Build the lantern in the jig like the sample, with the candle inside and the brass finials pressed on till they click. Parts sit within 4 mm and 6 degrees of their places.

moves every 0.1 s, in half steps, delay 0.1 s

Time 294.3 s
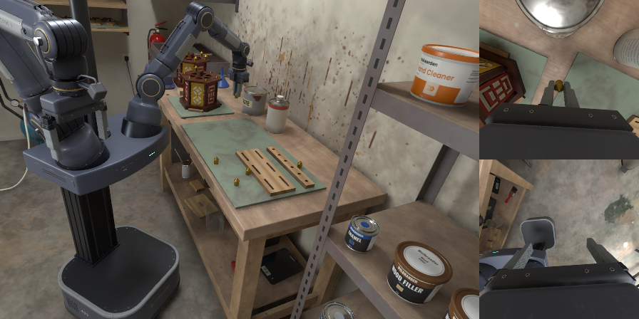C531 R420595403500600500453500412110e353527444 L509634639501600500570500429018e464541584

L445442575500480502500
L445442577500480500500
L443446574500480500500
L441448576500480500500
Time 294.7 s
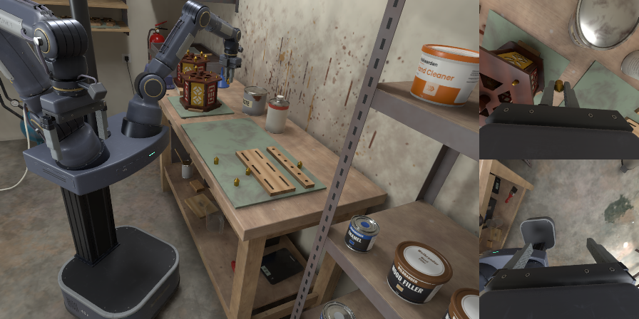C531 R420595403500600500453500412110e353527444 L497622654500600500580500440018e461541588

L441452576500480500500
L441454580500478500500
L438466584502478500500
L438478582502480500500
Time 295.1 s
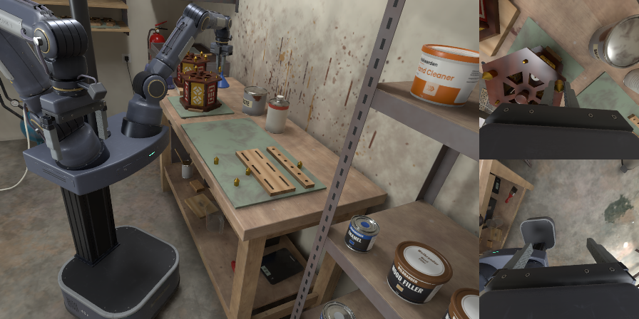C531 R420595403500600500453500412110e353527444 L485613671500600500588500453018e461547597

L443496572500484500500
L454510559500486500500
L474520536
L487518513
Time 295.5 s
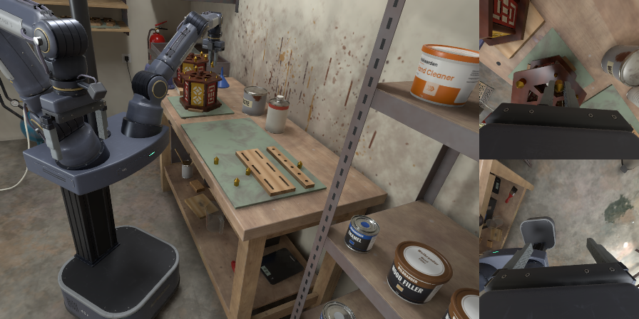C531 R419595403500600500453500412110e353527444 L475615684500600500592500462018e460555607

L496512500
L498504498
hold
L500498500500498500500
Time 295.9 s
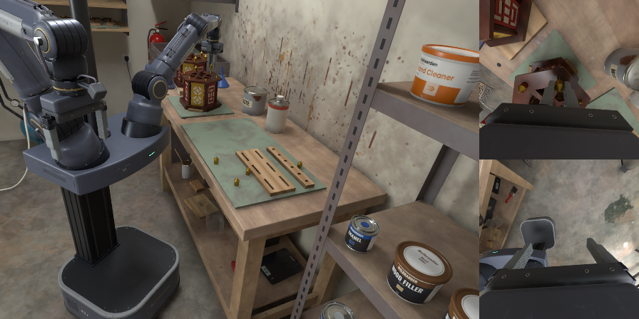C531 R420595403500600500453500412110e353527444 L475616684500600500592500462018e460555607

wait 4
L498498498
L498498496
hold
L498498498
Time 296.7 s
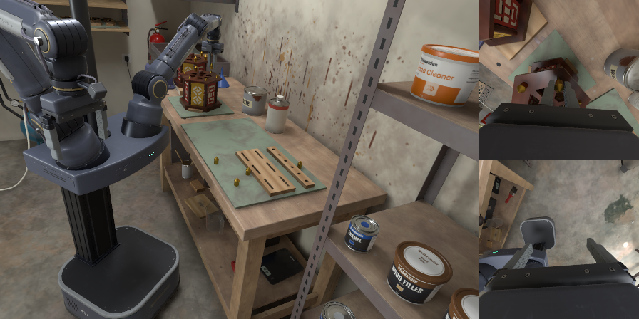C531 R420595403500600500453500412110e353527444 L475617684500600500593500463018e460555607

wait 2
L498504500
L498510500
L498514500
L498516498
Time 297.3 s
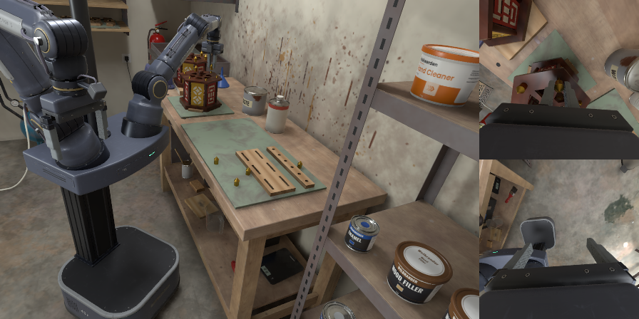C531 R420595403500600500453500412110e353527444 L475618684500600500593500463018e460556608

L498518498
L498516498500500500510
L498508498500500500508
hold
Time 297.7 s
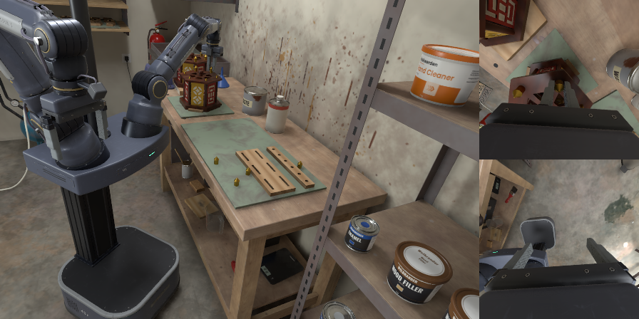C531 R420595403500600500453500412110e353527444 L475622684500600500593500463018e461556608

hold
hold
hold
L498496500
L498486498
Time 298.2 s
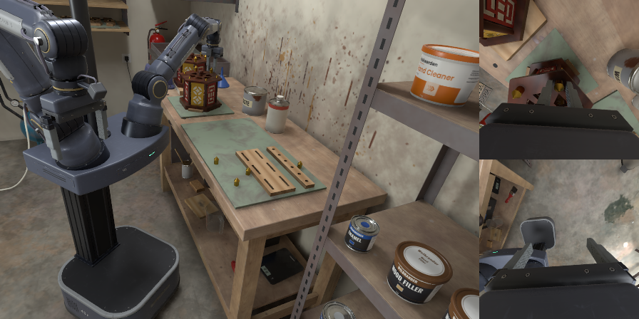C531 R420595403500600500453500412110e353527444 L475622684500600500593500462026e461556608

L498474498
L498466498
L498468498
L498480498
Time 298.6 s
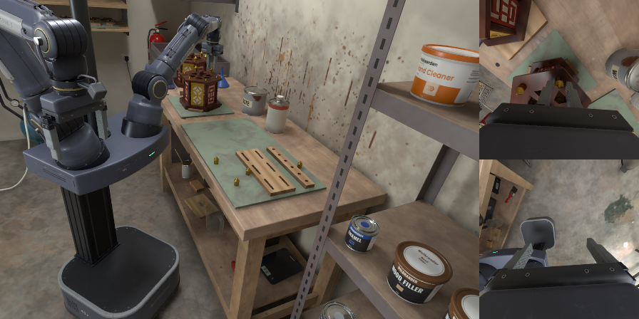C531 R420595403500600500453500412110e353527444 L475617684500600500593500463026e460555607

hold
hold
L498498498500500498474
hold
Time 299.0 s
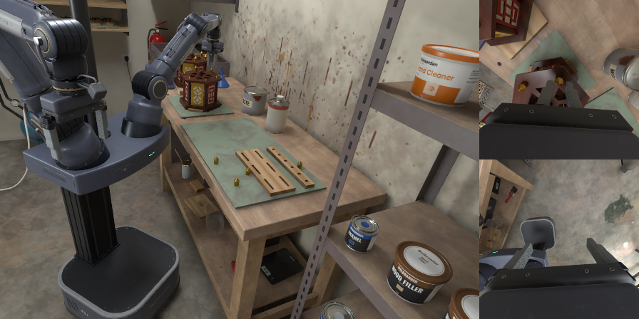C531 R420595403500600500453500412110e353527444 L475615684500600500593500463026e459555607

hold
hold
hold
hold
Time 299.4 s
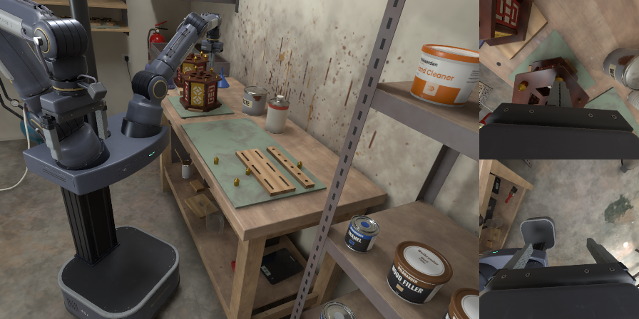C531 R420595403500600500453500412110e353527444 L475615684501600500593499463000e459555607

L498500500
L498508500
L498516498
L498524498
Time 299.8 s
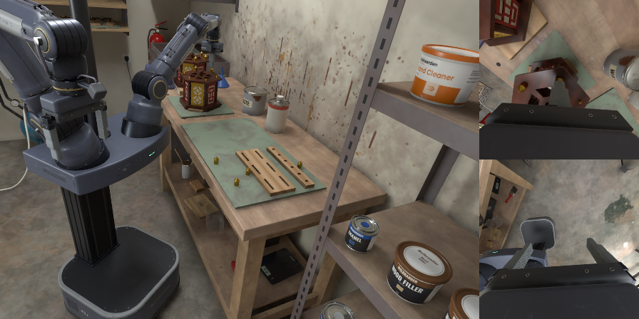C531 R420595403500600500453500412110e353527444 L475616684501600500593499463000e459555607

L498534498
L500542498
L500546498
L500548498
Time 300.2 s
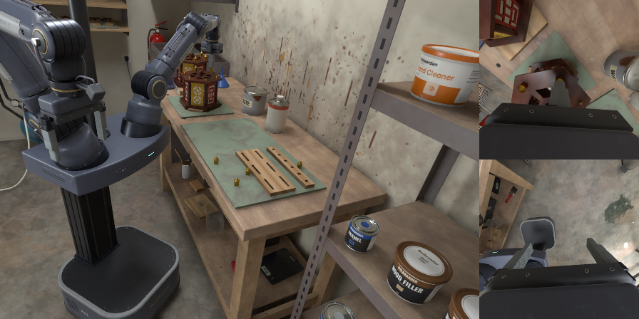C531 R419595402500600500453500412110e353527444 L475617684501600502593499462000e460554607

hold
L502548500
hold
hold
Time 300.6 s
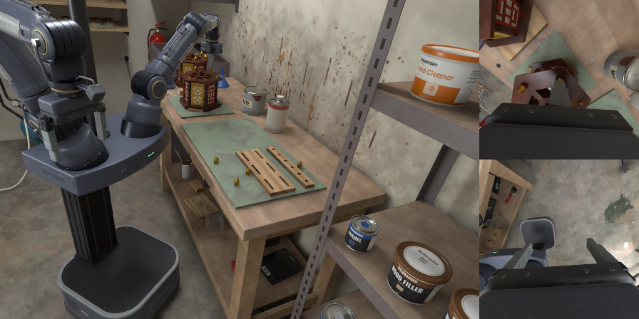C531 R419595402500600500453500412110e353527444 L475617684501600502593500462000e460554607

L502518498
L500492498
L500476498
L497464490500502500500e501490490
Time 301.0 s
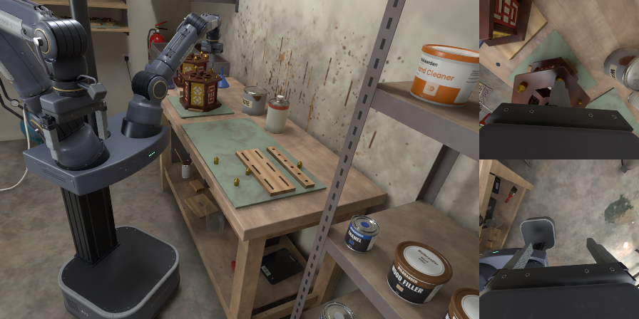C531 R420595404500600500453500411110e353527444 L475615684500600500593499463000e459555607

L492464465500510500500
L490474439500516500540
L486490413500524500540
L483510393500530500540
